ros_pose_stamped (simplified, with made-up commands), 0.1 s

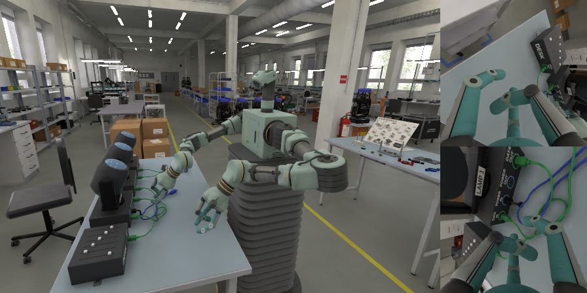R 619 47 966, 62 -18 -76, -73 22 -64, 36, tips 0 29 102, 21 13 147, -21 12 147. L 473 383 1019, 65 0 -76, 76 0 65, 36, tips 0 -28 102, 22 -12 147, -21 -13 147. Base. Camera 588 1050 1505, -27 -92 -29, -96 28 1
right_pose: {position: {x: 0.6191, y: 0.0467, z: 0.9659}, orientation: {x: -0.562, y: 0.753, z: -0.274, w: 0.206}}
right_gripper: {position: 0.0356}
right_thumb: {thumb_x: 0.0000, thumb_y: 0.0286, thumb_z: 0.1023}
right_index: {index_x: 0.0214, index_y: 0.0128, index_z: 0.1471}
right_middle: {middle_x: -0.0206, middle_y: 0.0120, middle_z: 0.1469}
left_pose: {position: {x: 0.4731, y: 0.3828, z: 1.0189}, orientation: {x: 0.664, y: 0.664, z: 0.244, w: 0.242}}
left_gripper: {position: 0.0358}
left_thumb: {thumb_x: 0.0000, thumb_y: -0.0281, thumb_z: 0.1022}
left_index: {index_x: 0.0216, index_y: -0.0123, index_z: 0.1470}
left_middle: {middle_x: -0.0213, middle_y: -0.0125, middle_z: 0.1467}
base: {forward: 0.0000, left: 0.0000, turn_left: 0.000}

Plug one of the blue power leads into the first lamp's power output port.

right_pose: {position: {x: 0.6100, y: 0.0091, z: 0.9572}, orientation: {x: -0.427, y: 0.837, z: -0.305, w: 0.156}}
right_gripper: {position: 0.0359}
right_thumb: {thumb_x: 0.0000, thumb_y: 0.0284, thumb_z: 0.1015}
right_index: {index_x: 0.0216, index_y: 0.0127, index_z: 0.1470}
right_middle: {middle_x: -0.0210, middle_y: 0.0121, middle_z: 0.1470}
left_pose: {position: {x: 0.4732, y: 0.3828, z: 1.0189}, orientation: {x: 0.665, y: 0.664, z: 0.244, w: 0.242}}
left_gripper: {position: 0.0359}
left_thumb: {thumb_x: 0.0000, thumb_y: -0.0288, thumb_z: 0.1018}
left_index: {index_x: 0.0214, index_y: -0.0126, index_z: 0.1470}
left_middle: {middle_x: -0.0215, middle_y: -0.0133, middle_z: 0.1469}
base: {forward: 0.0001, left: -0.0002, turn_left: 0.000}
